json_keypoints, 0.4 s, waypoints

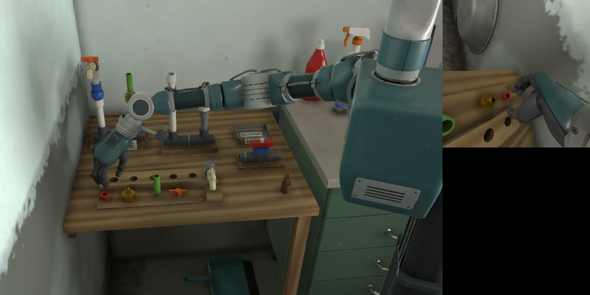R 702 -74 75, 21 -8 -98, 35 93 -1, 35, tips 15 22 124, 24 72 125, 7 72 125, -10 40 66, -21 39 60. Base. Camera 131 734 793, 25 -80 -54, -95 -32 3
{"arm": {"points": [677.2, -63.9, 192.2, 692.2, -99.6, 75.3, 711.7, -48.3, 75.1], "thumb": [14.6, 22.0, 124.1], "index": [24.0, 71.8, 125.3], "middle": [6.6, 72.0, 125.1], "ring": [-9.7, 40.0, 66.2], "little": [-21.3, 38.9, 59.8]}, "base": [0.0, 0.0, 0.000]}

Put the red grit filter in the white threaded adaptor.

{"arm": {"points": [691.0, -45.8, 172.1, 708.1, -81.8, 55.6, 727.4, -30.1, 55.6], "thumb": [14.7, 21.7, 124.1], "index": [24.0, 71.2, 125.2], "middle": [5.8, 72.2, 125.1], "little": [-21.1, 38.9, 59.9]}, "base": [0.1, 0.0, 0.000]}
